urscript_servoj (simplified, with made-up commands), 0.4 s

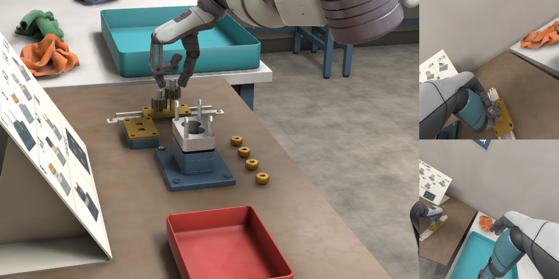R joints 29 106 -4 127 84 -58 42, 545 -429 444, 0 0 -100, 100 0 0, 119, tips 21 -14 152, 30 130 154, 6 130 155. L joints 84 17 -90 94 28 -83 92, 722 -109 88, 5 -1 -100, -99 -16 -5, 11, tips 22 -36 153, 23 -81 155, 9 -54 93. Torso joints 524. Camera 837 1342 585, -12 -91 -40, -99 13 1
right: servoj([0.5065, 1.8526, -0.0655, 2.2174, 1.4748, -1.0146, 0.7279])
right: rq_move(0)
right: set_thumb([0.021, -0.014, 0.152])
right: set_index([0.030, 0.130, 0.154])
right: set_middle([0.006, 0.130, 0.155])
left: servoj([1.4613, 0.2985, -1.5738, 1.6430, 0.4879, -1.4559, 1.5983])
left: rq_move(231)
left: set_thumb([0.022, -0.036, 0.153])
left: set_index([0.023, -0.081, 0.155])
left: set_middle([0.009, -0.054, 0.093])
set_torso([0.524])

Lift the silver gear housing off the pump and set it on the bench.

right: servoj([0.5134, 1.8535, -0.0679, 2.2181, 1.4770, -1.0155, 0.7272])
left: servoj([1.5004, 0.3050, -1.5634, 1.6748, 0.5247, -1.4869, 1.5948])
